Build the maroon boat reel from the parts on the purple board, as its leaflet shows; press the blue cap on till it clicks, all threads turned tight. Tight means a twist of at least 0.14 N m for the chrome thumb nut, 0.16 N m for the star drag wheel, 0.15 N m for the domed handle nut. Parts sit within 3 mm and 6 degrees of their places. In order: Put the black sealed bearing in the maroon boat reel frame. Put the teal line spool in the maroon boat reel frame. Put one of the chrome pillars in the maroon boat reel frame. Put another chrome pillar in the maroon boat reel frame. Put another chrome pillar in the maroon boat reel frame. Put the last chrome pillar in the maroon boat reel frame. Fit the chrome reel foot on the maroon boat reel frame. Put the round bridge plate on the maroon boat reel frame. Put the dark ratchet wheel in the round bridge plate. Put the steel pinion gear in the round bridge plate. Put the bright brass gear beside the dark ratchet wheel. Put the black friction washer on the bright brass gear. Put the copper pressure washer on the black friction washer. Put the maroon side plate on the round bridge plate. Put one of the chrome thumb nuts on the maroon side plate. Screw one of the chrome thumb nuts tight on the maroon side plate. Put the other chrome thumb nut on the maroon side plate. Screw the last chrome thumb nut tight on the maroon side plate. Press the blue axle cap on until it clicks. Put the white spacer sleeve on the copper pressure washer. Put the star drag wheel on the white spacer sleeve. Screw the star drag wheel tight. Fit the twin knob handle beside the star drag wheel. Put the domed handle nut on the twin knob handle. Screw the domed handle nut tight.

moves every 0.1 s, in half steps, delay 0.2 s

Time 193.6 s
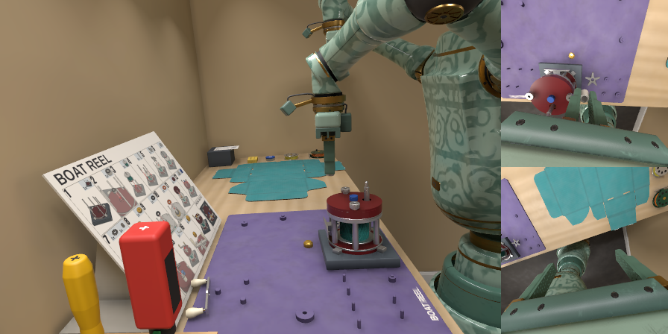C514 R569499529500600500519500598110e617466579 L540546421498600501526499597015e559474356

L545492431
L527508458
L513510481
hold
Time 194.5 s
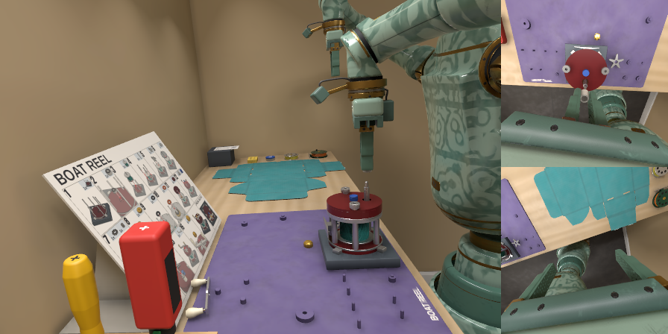C514 R569499529500600500519500598110e617466579 L551542403500600500526500597015e577478336

L500522502
L502520502502500500500
L502520500
L502518500
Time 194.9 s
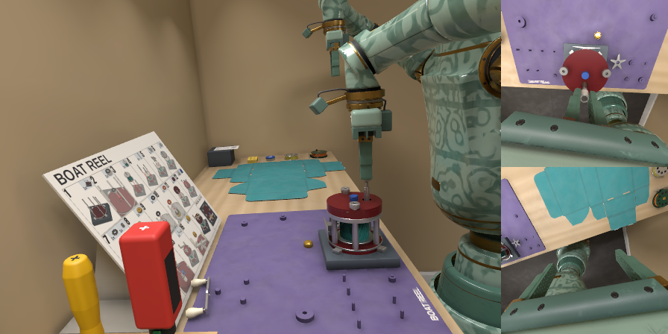C514 R569499529500600500519500598110e617466579 L551548404501600500526500597015e575481337

L500514500
hold
hold
hold
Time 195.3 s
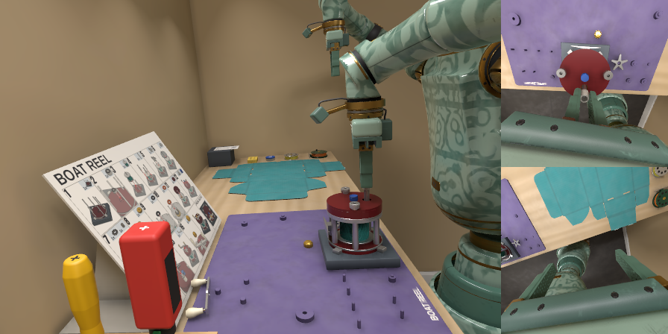C514 R569499529500600500519500598110e617466579 L551551404501600501526499597015e574482337

L502516500
L500532500
L500532500
L500522500
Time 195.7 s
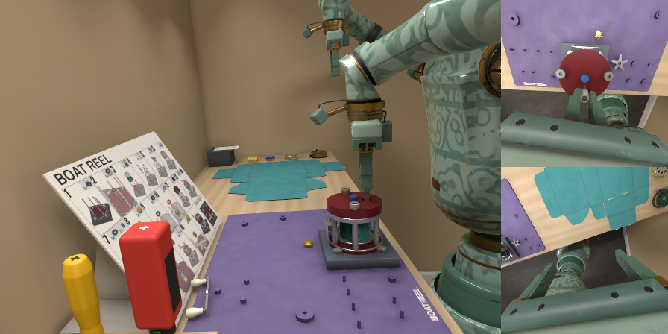C514 R569499529500600500519500598110e617466579 L551553404501600501526499597015e574483337

L502512500
L502504500500500500510
L502500500500500500508
L500494500
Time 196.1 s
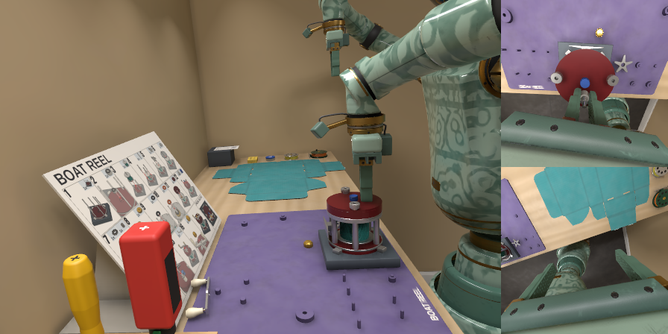C514 R569499529500600500519500598110e617466579 L551558404500600501526499597017e573485337

L500472500
L500448500
L500438504500504500500
L497440510500510500537
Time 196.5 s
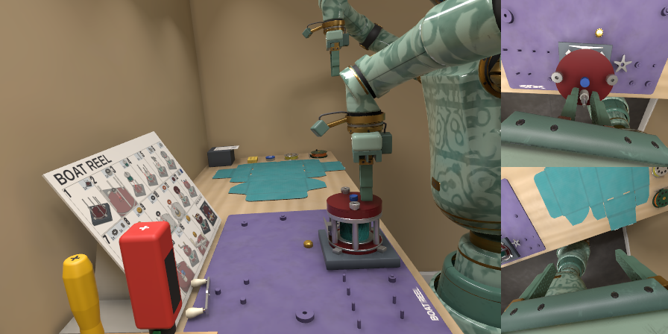C514 R569499529500600500519500598110e617466579 L551554404500600501526499597023e574483336

L491450533498526500500
L483462559498544500500
L480484575500554500500
L480508575500556500500
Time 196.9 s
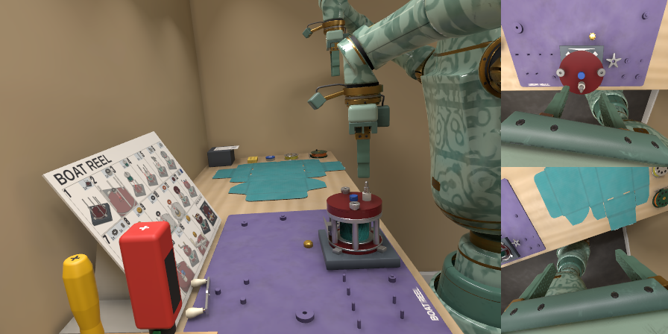C514 R569499529500600500519500598110e617466579 L550542408500600500539500592060e570476343

L483540567500552500500
L485566561502546502500
L488592549502536502500
L491608535502526502500
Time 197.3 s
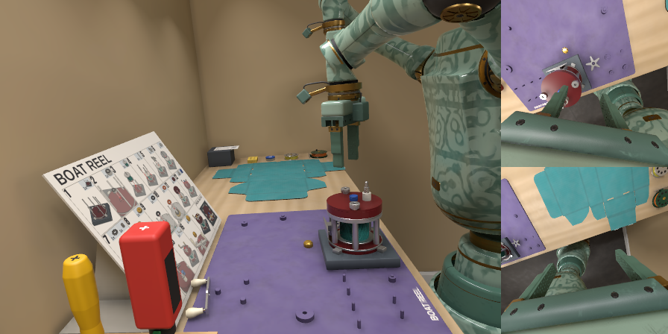C514 R569499529500600500519500598110e617466579 L546547424501600499571500570060e558478356

L494610522502516500500
L497602512502510500500
L500576504
L500550500502502502500
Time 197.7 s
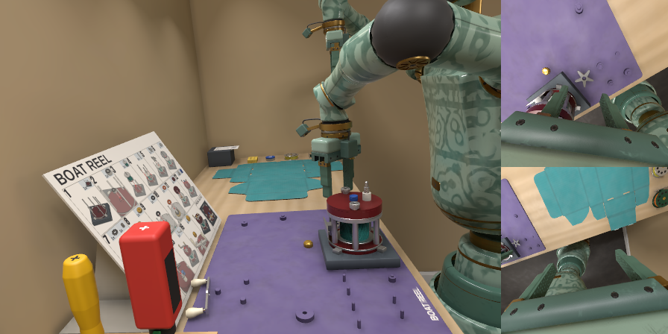C514 R569499529500600500519500598110e617466579 L544566430500600499582500558060e552488363

L502524498
L502508498
hold
hold
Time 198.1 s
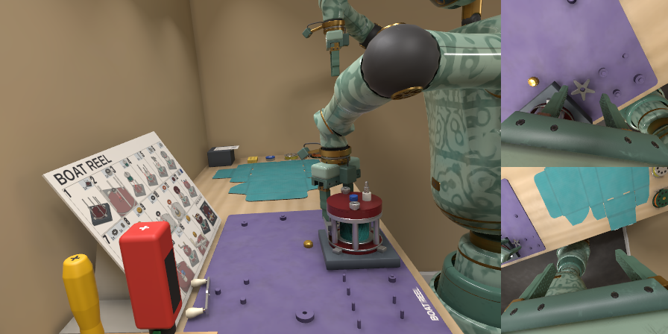C514 R569499529500600500519500598110e617466579 L544578431500600500583500555060e550496364

L500514500500500500493
L500528500
L500530500
L500522500
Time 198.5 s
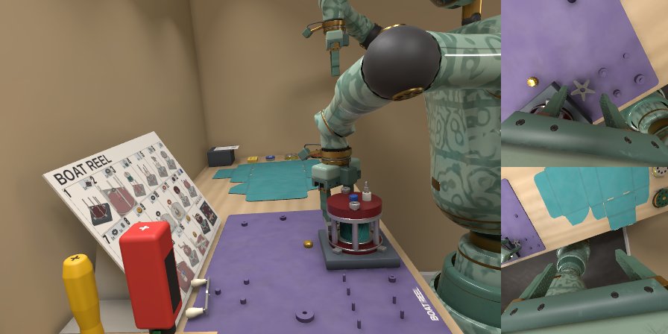C514 R569499529500600500519500598110e617466579 L544579431500600500583500555053e550497364

hold
L502502500502500502483
hold
hold
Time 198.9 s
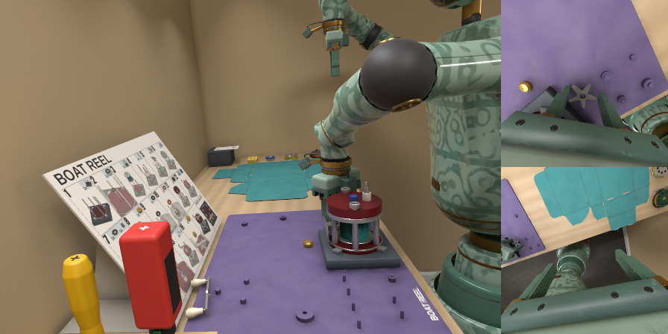C514 R569499529500600500519500598110e617466579 L543584431500600500583500555045e549500365

hold
L500494500
L500466500
L500432498500498500500
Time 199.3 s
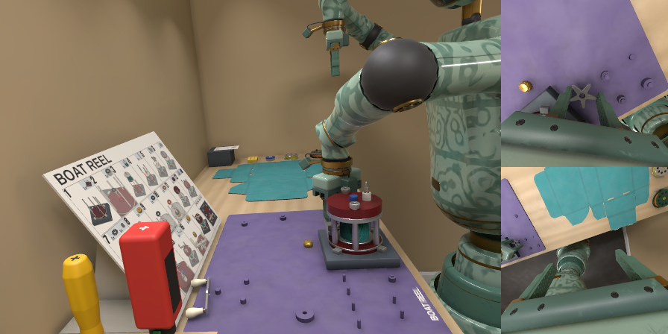C514 R569499529500600500519500598110e617466579 L544584431499600501583500555045e549500365

L502398494498496500500
L505376492498492498500
L505364484498486498500
L508366477498478500500
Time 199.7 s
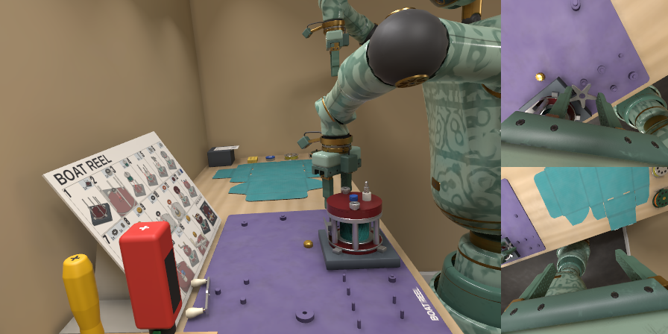C514 R569499529500600500519500598110e617466579 L544564430499600501581500558045e552488361

L511380465498468500500
L514400453500456498500
L519432441500444498500
L521466433500436498500
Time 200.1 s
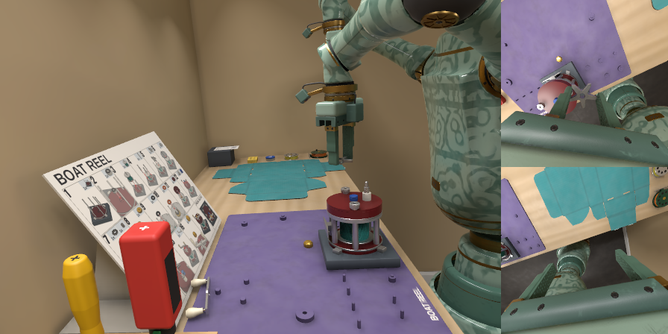C514 R569499529500600500519500598110e617466579 L545541425499600501570500572045e559475356

L522506427498430498500
L522536427498430498500
L516546445500448500500
L511540467500468500500
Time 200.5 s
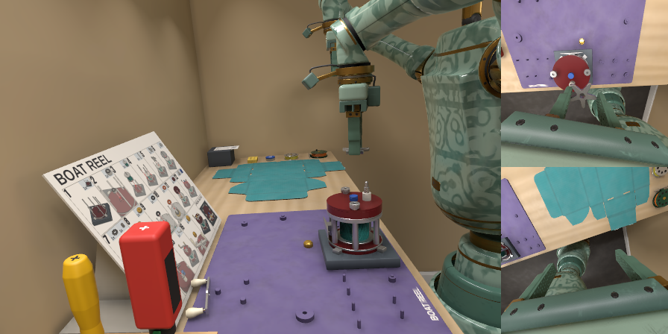C514 R569499529500600500519500598110e617466579 L550538409500600501524499597045e573474340

L505524484
L502508496498496500500
hold
hold
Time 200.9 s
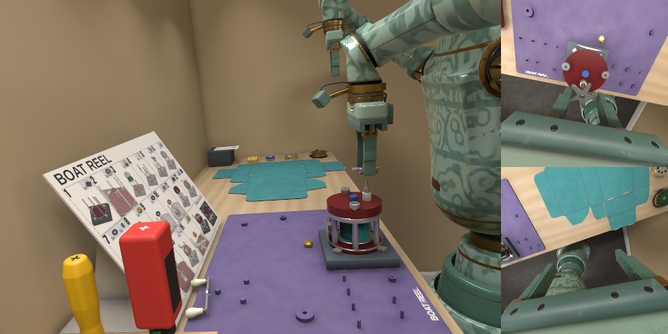C514 R569499529500600500519500598110e617466579 L551544404499600501510499600045e576478337

L500512500500498500500
L500524500500496500500
L500526502e492518497
L502522502e492524497
